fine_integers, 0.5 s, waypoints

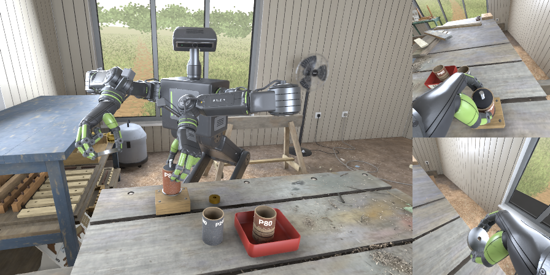R 592 122 202, 12 48 -87, 97 -23 0, 50, tips 15 13 124, 24 78 125, 6 78 125, -10 43 56, -22 42 51. L 459 230 113, 40 -23 -89, -48 -88 1, 45, tips 16 -16 124, 24 -76 126, 7 -77 125, -10 -43 56, -22 -41 51. Base. Camera 943 647 441, -80 -50 -33, -53 84 2
59244,12197,20167,-21710,-17176,-5736,5018,1478,1310,12408,2352,7845,12514,563,7813,12527,-1014,4261,5600,-2176,4168,5093,45883,23023,11294,28376,-7263,6906,4548,1560,-1587,12435,2374,-7617,12557,671,-7654,12517,-989,-4330,5562,-2157,-4146,5122,0,0,0

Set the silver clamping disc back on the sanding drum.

59224,12186,20162,-21709,-17173,-5734,3521,1594,3182,12119,2267,6915,12399,557,7004,12369,-1052,4213,5572,-2132,4168,5082,45894,23064,11637,28370,-7263,6868,5024,1559,-1232,12456,2366,-7946,12558,627,-7983,12544,-1023,-4279,5572,-2094,-4096,5161,-19,-2,-2
